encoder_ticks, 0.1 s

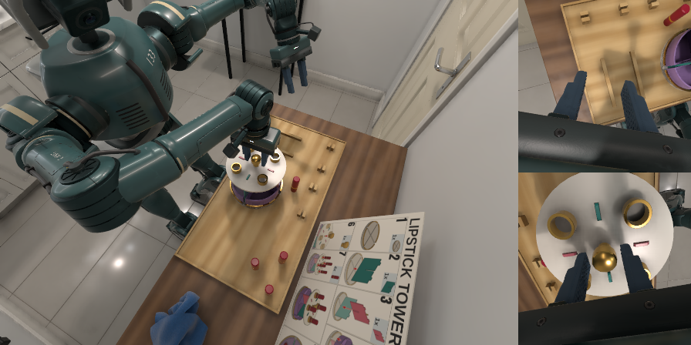R joints 111 11 -102 90 -69 83 162, 430 16 165, 0 1 -100, -100 -7 0, 37. L joints 99 76 -79 122 -87 79 21, 437 281 212, 42 -21 -88, -45 -89 0, 42. Torso joints 318. Base. Camera 598 -297 701, -23 45 -86, 89 45 0
3314,2176,893,3077,1263,2990,3891,37,3169,2915,1153,3438,1053,2948,2286,42,318,0,0,2048

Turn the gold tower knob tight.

3298,2179,912,3078,1245,3005,3707,37,3169,2915,1153,3438,1053,2948,2286,42,318,0,0,2048
